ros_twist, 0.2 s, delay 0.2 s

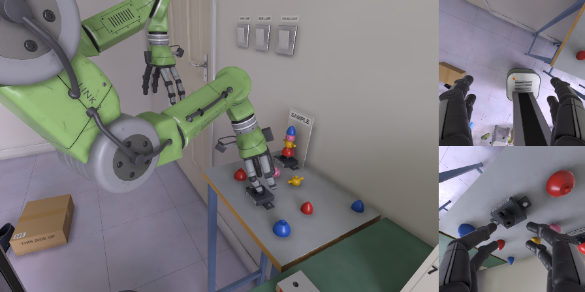R 454 -226 880, 23 -33 -92, 82 57 1, 50, tips 18 -33 147, 18 33 146, -18 33 147, -18 -33 146. L 428 165 1029, 0 0 -100, 0 -100 0, 126, tips 18 74 147, 18 -74 147, -18 -74 147, -18 74 147. Base. Camera -18 -484 1243, 66 59 -46, 68 -74 2

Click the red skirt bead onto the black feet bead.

right_twist: {linear: {x: 0.060, y: 0.126, z: 0.020}, angular: {x: 0.33, y: 0.29, z: 0.46}}
right_gripper: {position: 0.050}
right_thumb: {thumb_x: 0.000, thumb_y: 0.000, thumb_z: 0.000}
right_index: {index_x: 0.000, index_y: 0.000, index_z: 0.000}
right_middle: {middle_x: 0.000, middle_y: 0.000, middle_z: 0.000}
right_ring: {ring_x: 0.000, ring_y: 0.000, ring_z: 0.000}
left_twist: {linear: {x: 0.000, y: 0.000, z: 0.000}, angular: {x: 0.00, y: 0.00, z: 0.00}}
left_gripper: {position: 0.126}
left_thumb: {thumb_x: 0.000, thumb_y: 0.000, thumb_z: 0.000}
left_index: {index_x: 0.000, index_y: 0.000, index_z: 0.000}
left_middle: {middle_x: 0.000, middle_y: 0.000, middle_z: 0.000}
left_ring: {ring_x: 0.000, ring_y: 0.000, ring_z: 0.000}
cmd_vel: {linear: {x: 0.000, y: 0.000}, angular: {z: 0.00}}
